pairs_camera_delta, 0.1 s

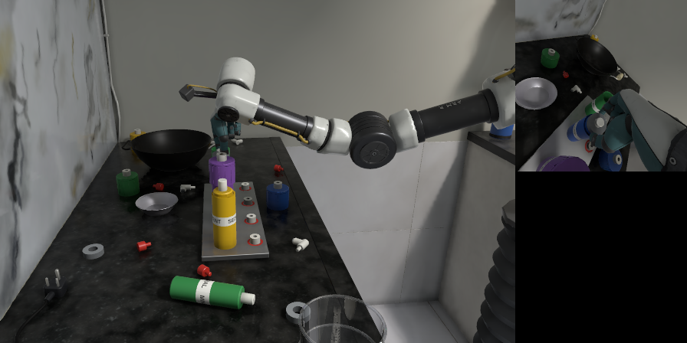R -89 -47 1045, -1 92 38, -28 -37 89, 24, tips 15 19 124, 15 72 126, 6 44 65, -10 42 58, -22 41 53. Base. Camera 503, 0 -93 -37

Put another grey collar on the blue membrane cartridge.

position x=-1 y=-1 z=-1 grip=+3 thumb thumb_x=+0 thumb_y=-3 thumb_z=+0 index index_x=+0 index_y=+3 index_z=+0 middle middle_x=+0 middle_y=+0 middle_z=+0 ring ring_x=+0 ring_y=+0 ring_z=+0 little little_x=+0 little_y=+0 little_z=+0 | base forward=+0 left=+0 turn_left=+0.0
